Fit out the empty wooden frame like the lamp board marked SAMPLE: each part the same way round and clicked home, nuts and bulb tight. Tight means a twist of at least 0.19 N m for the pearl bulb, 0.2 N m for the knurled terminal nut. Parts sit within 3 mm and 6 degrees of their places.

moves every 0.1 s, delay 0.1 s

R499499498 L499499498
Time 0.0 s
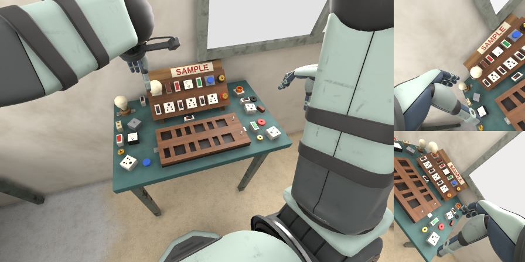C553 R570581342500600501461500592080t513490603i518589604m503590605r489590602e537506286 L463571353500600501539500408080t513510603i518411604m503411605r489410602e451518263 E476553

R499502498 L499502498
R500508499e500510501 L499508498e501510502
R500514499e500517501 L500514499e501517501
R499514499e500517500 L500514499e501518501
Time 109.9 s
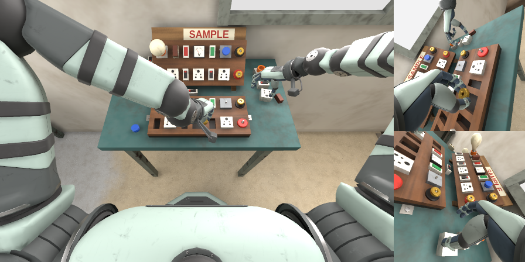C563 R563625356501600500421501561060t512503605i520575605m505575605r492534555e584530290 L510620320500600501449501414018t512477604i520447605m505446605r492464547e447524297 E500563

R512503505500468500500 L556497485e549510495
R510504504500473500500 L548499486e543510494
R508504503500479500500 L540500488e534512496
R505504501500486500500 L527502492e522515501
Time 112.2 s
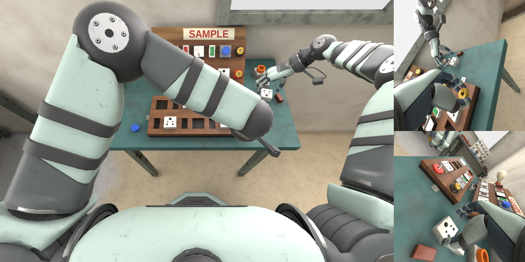C563 R569628359500600500400500504060t512503605i520575605m505575605r492534555e588550298 L541620311501600501449501414018t512477604i520447605m505446605r492464547e473536298 E500563

hold
hold
hold
L499499499
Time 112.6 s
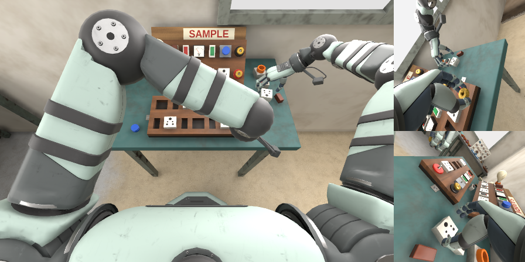C563 R569628359500600500400500504060t512503605i520575605m505575605r492534555e588550298 L541620311501600501449501414018t512477604i520447605m505446605r492464547e472538299 E500563

hold
B507500500
B519500501
Lt502489497i498506498m500506497 B529500501
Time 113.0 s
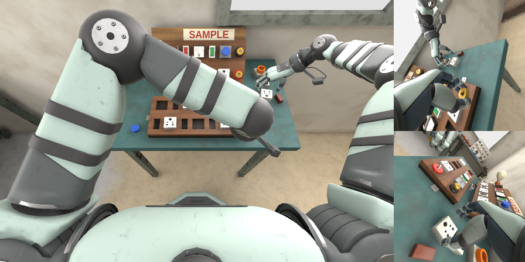C563 R569628360500600500400500504060t512503605i520575605m505575605r492534555e588551301 L541620312501600502449502414018t512477604i520447605m505446605r492464547e472539302 E500563

B532501501
B526501500
B513500500
hold
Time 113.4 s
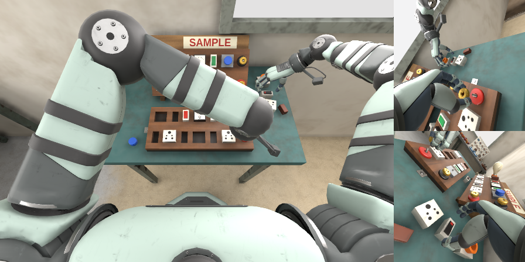C564 R569629358500600499400500504060t512503605i520575605m505575605r492534555e588551295 L541621311501600500449500414018t513478604i519447605m505446605r492464547e472538296 E500563

hold
hold
hold
hold
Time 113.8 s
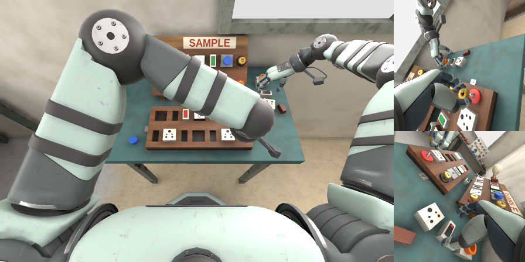C563 R569628359500600500400500504060t512503605i520575605m505575605r492534555e588550299 L541620312500600501449501414018t513478604i519447605m505447605r492464547e472538300 E500563

hold
hold
hold
hold
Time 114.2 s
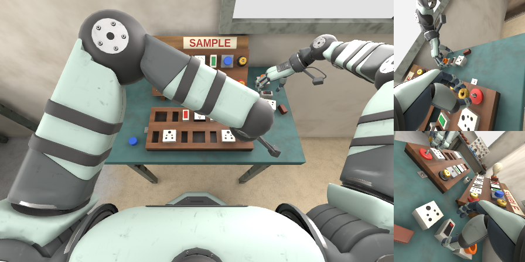C563 R569628359500600500400500504060t512503605i520575605m505575605r492534555e588550298 L541620311501600501449501414018t513478604i519447605m505447605r492464547e472538299 E500563

hold
hold
Lt500488497m500505498
hold
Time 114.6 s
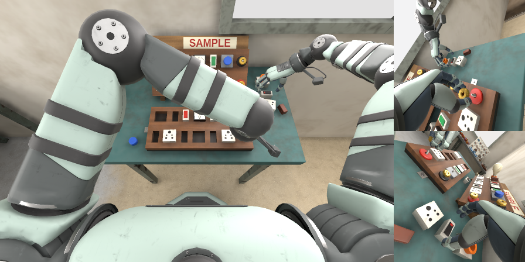C563 R569628359500600500400500504060t512503605i520575605m505575605r492534555e588550298 L541620311501600501449501414018t513478604i519447605m505447605r492464547e472538299 E500563

hold
L501500499500500499500
L502501500499501498500
L502507500
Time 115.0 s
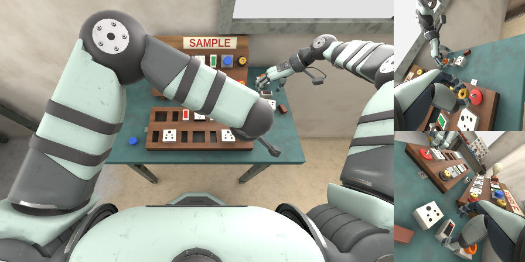C563 R569628359500600500400500504060t512503605i520575605m505575605r492534555e588550298 L542620311501600501449501414018t512478604i519447605m505446605r492464547e472539299 E500563

L500513499
L499512498
L499508499
hold
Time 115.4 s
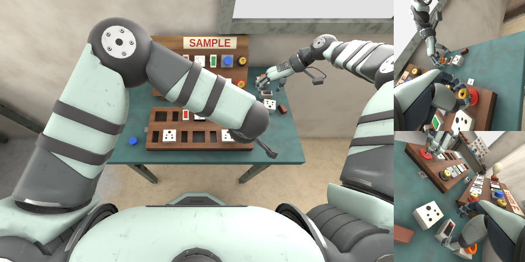C563 R569628359500600500400500504060t512503605i520575605m505575605r492534555e588550298 L542625311502600500448501414018t512478604i519447605m505446605r492464547e473541300 E500563

hold
hold
L499501499
L499503499
L499503499
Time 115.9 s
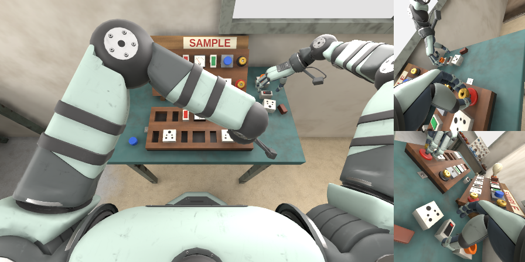C563 R569628359500600500400500504060t512503605i520575605m505575605r492534555e588550298 L542626312502600500448501414018t512478604i519447605m505446605r492464547e473542301 E500563

L499502499
hold
hold
L501500502500500501500t500494499i500503499m500503499
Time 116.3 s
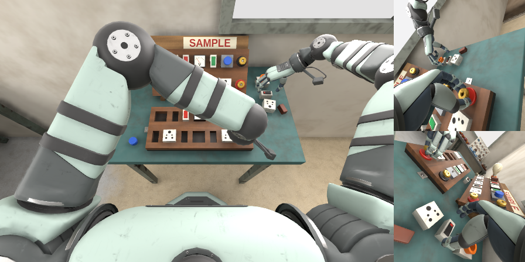C563 R569628359500600500400500504060t512503605i520575605m505575605r492534555e588550298 L542627312502600500448501414018t512478604i519447605m505446605r492464547e474543301 E500563

L502499506500500502500t500501500i500501500m500501500
L498498510i500499500m500499500
L495499513i500497500m500497500
L497500515t499496499i500497500
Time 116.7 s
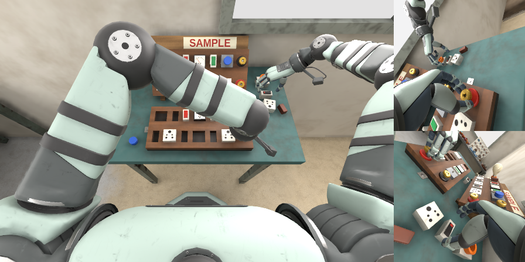C563 R569628359500600500400500504060t512503605i520575605m505575605r492534555e588551299 L542627314500600500448500415025t513485605i519447605m505447604r492464547e474543301 E500563

L501499515t499495499i500497500m500497500
L508499512t501497499i500495500m500495500
L513499506i500493501m500494501r500501504
L515499498t504498500m500495501
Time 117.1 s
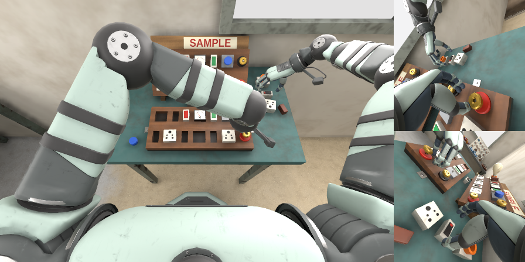C563 R569628359500600500400500504060t512503605i520575605m505575605r492534555e588551298 L544627320500600500448500414030t509485604i519443605m505442604r492464547e473543301 E500563

L514499492t506498500r500501504
L511499485t509500501m500498500r500501504
L506500481t510504501r500501504
L498501481t508509502i501499500
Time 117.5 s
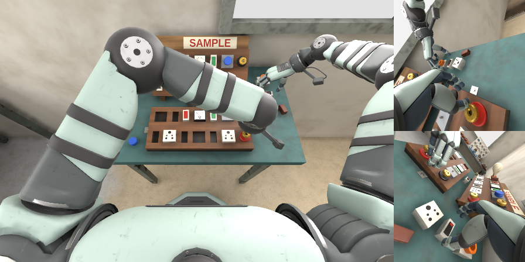C563 R569628359500600500400500504060t512503605i520575605m505575605r492534555e588550298 L548627316500600500448500414025t514476603i519438606m506438605r492466553e478544299 E500563

L490501486t504512501r500500502
L486499493t499507501e493501504
L485499499t496501500e489501506
L487499505t496498500
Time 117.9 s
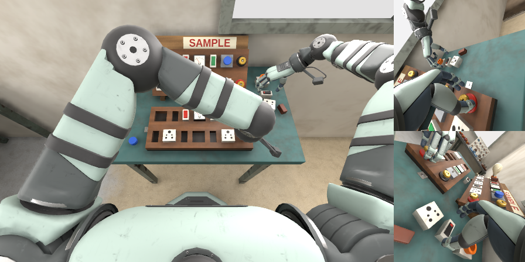C563 R569628359500600500400500504060t512503605i520575605m505575605r492534555e588550298 L544627313501600500448500414036t516487605i520437606m506437605r492466555e475543300 E500563

L490500510
L496499512t497497500
L502499513t497495499
L508500511t498493499
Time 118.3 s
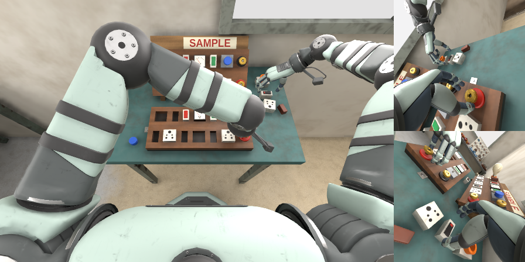C563 R569628359500600500400500504060t512503605i520575605m505575605r492534555e588551299 L542627317500600500448500414039t512489605i520437606m506437605r492466555e472543302 E500563

L513500507t500492499
L515499499t503492500
L515499492t506493500
L511499485t508496500
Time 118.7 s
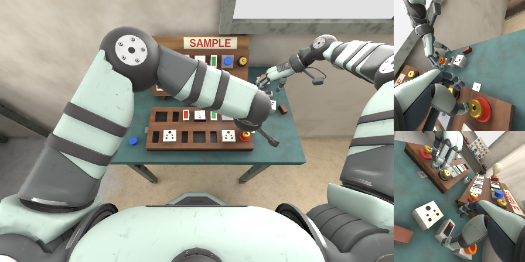C563 R569628359500600499400500504060t512503605i520575605m505575605r492534555e588551298 L546627320500600500448500414031t506481603i520437606m506437605r492466555e475545301 E500563

L505500482t509501501
L498501482t507506502
L491501485t505510502
L486500491t501511502
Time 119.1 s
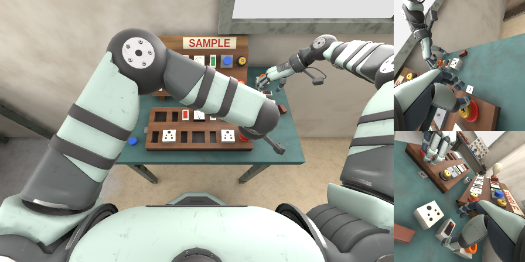C563 R569628359500600500400500504060t512503605i520575605m505575605r492534555e587550298 L547627314500600500448500414025t516475603i520437606m506437605r492466555e477544299 E500563

L484500498t499510501
L486500505t497507500
L490499510t496504500
L497499512t496501500
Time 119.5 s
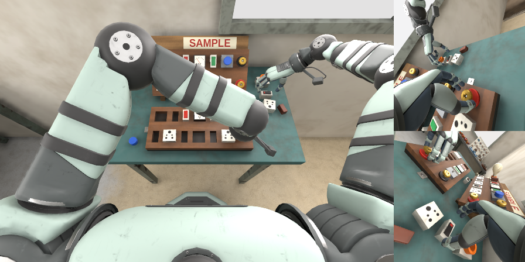C563 R569628359500600500400500504060t512503605i520575605m505575605r492534555e588550298 L542627314501600500448500414038t517488605i520437606m506437605r492466555e474543301 E500563

L502499513t496498500e498506503
L508500510t497495500e503507501
L512499506t498492500e509507499
L514499499t502490500
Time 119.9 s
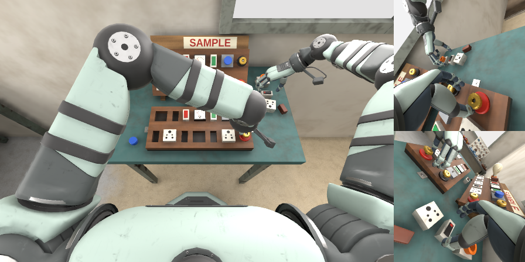C563 R569628359500600500400500504060t512503605i520575605m505575605r492534555e588550298 L543627320500600500448500414043t508493604i520437606m506437605r492466555e473544302 E500563

L515499492t506489500
L512500486t510490500
L508500481500500499500t513495500
L500500480t513502501
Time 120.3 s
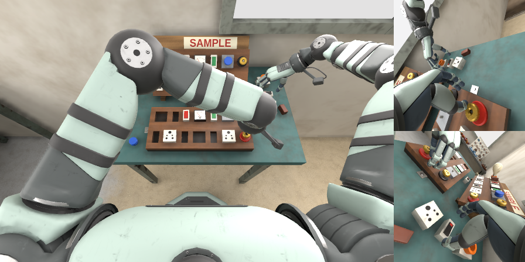C563 R569628359500600499400500504060t512503605i520575605m505575605r492534555e588550298 L548627317500600500448500414025t507475603i520437606m506437605r492466555e477545300 E500563

L492501483t509508502
L486501491t504510502
L484500498t498508501
L486500505t495506500
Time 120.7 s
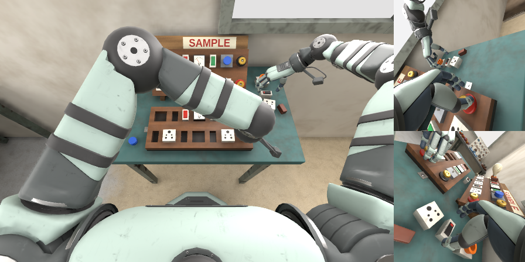C563 R569628359500600500400500504060t512503605i520575605m505575605r492534555e588550298 L545627313501600500448501414030t520480604i520437606m506437605r492466555e476544300 E500563

L490499510t493503500
L495499513t492500500
L501499514t493497500
L507500511t495494499
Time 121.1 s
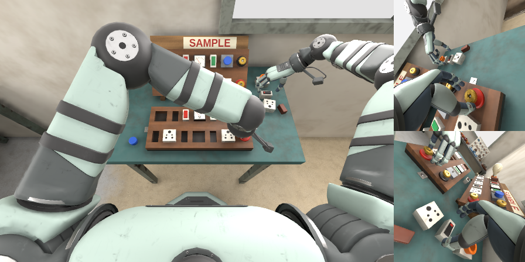C563 R569628359500600500400500504060t512503605i520575605m505575605r492534555e588550299 L542627317500600500448500414040t513491605i520437606m506437605r492466555e472544302 E500563

L513500506t498492499
L515499498t501492500
L514499492t504494500
L511499486t508496501
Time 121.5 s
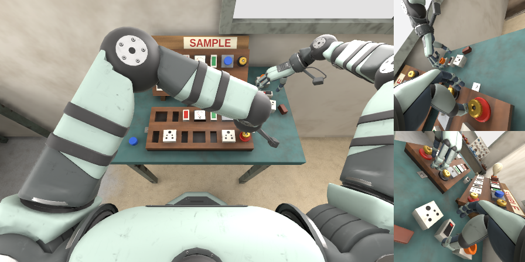C563 R569628359500600500400500504060t512503605i520575605m505575605r492534555e588550298 L546627319500600501448501414033t504483603i520437606m506437605r492466555e475545301 E500563

L506500482t510500501
L499501481t510506502
L491501484t508511502
L485501491t504513502
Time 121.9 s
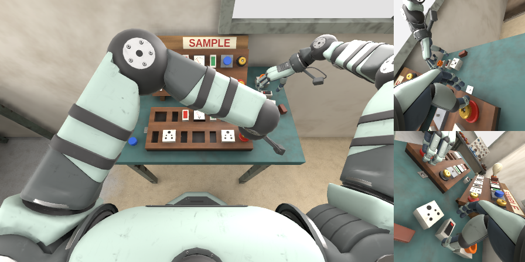C563 R569628359500600500400500504060t512503605i520575605m505575605r492534555e587550298 L547627314501600500448501414024t515474603i520437606m506437605r492466555e477544299 E500563

L483500498t500512501e489501506
L486499505t498508501e488501506
L490499510t496504500e490502505
L497500512t496500500e494503504
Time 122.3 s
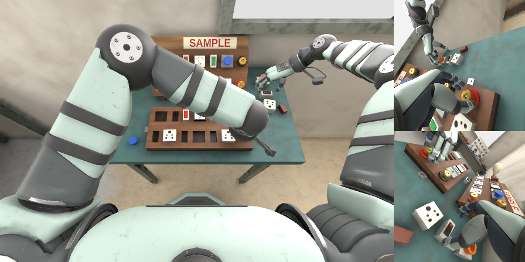C563 R569628359500600500400500504060t512503605i520575605m505575605r492534555e588550298 L542627315501600500448501414040t517490605i520437606m506437605r492466555e473544301 E500563

L502500512t496496500e499504502
L507499509t497494500e504505500
L512499506t499491499
L515499500t502489499
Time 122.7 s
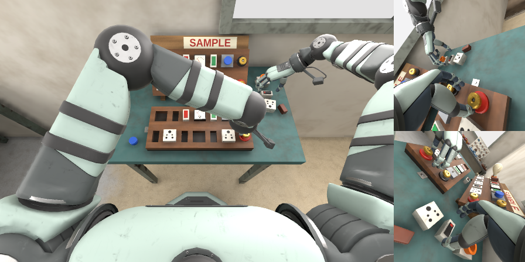C563 R569628359500600500400500504060t512503605i520575605m505575605r492534555e588550298 L543628319500600500448500414043t508493605i520437606m506437605r492466555e473545302 E500563

L515499493t506488499
L513499486t510490500
L508499481t513495501
L499500480t513502502
